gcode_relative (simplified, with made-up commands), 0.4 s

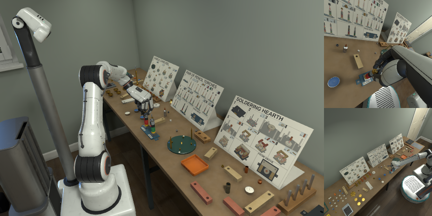R 386 503 128, -1 0 -100, 81 -59 -1, 10, tips 21 49 176, 35 86 178, 9 75 176, -14 59 82, -31 59 74. Base. Camera 153 -734 827, 24 85 -48, 95 -30 -7

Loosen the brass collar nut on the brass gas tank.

G91 G1 X0.4 Y-0.1 Z-0.7 A0.0 B-0.2 C7.1 S0.0
M100 (ring) 0.4 1.6 -1.4
